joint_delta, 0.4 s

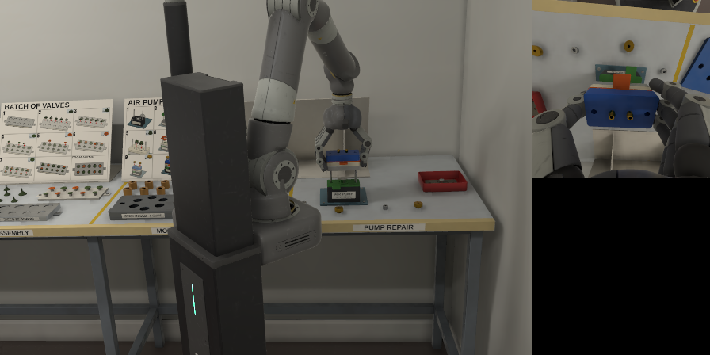R joints -6 12 22 117 -22 62 -128, 459 197 931, -1 0 -100, -79 62 1, 93, tips 0 -60 176, 30 55 178, 0 55 178, -30 55 178. Torso joints 661. Base. Camera -698 -1167 1521, 51 79 -33, 83 -56 -5

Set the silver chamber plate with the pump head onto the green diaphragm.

R499505499505501488506485t500518499i500490500m500491500r500490500 B500500500
